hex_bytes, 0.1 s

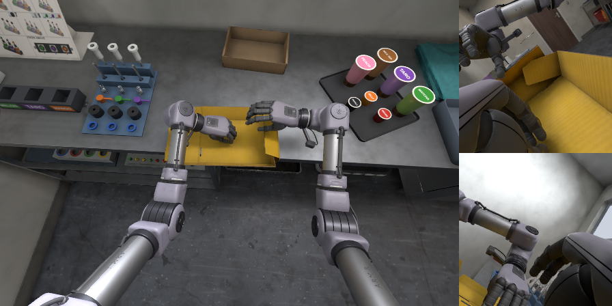R 91 595 336, -74 66 9, -66 -75 7, 52, tips 15 18 124, 24 84 125, 5 84 125, -14 85 122, -36 85 110. L -8 705 329, 35 94 0, -94 35 4, 4, tips 16 -40 123, 21 -59 125, 5 -59 126, -12 -59 122, -31 -60 109. Base. Head 3 69. Camera 1564, 0 93 37, 100 0 0

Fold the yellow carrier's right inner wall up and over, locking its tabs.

8007DA8038008008005CD8007F37F5800800800800800800800800800800800800800800800800800800906800800800800800800800800800800800800800800800800800800800800
